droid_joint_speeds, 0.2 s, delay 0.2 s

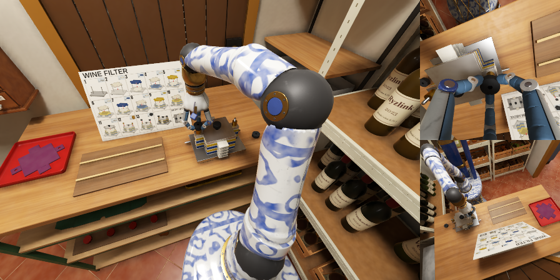R joints 33 19 50 92 -15 76 -25, 494 41 145, 0 0 -100, 73 68 0, 28, tips 0 -22 145, 20 10 145, -19 11 146. Torso joints 420. Base. Camera 16 130 593, 65 -18 -74, -27 -96 0

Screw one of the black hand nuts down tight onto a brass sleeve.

[-0.18, -0.02, -0.21, -0.02, 0.05, 0.02, 2.14, 0.91, 0.000, 0.000, 0.000, 0.000, 0.000, 0.000, 0.000, 0.000, 0.000, 0.001, 0.000, 0.000, 0.00]
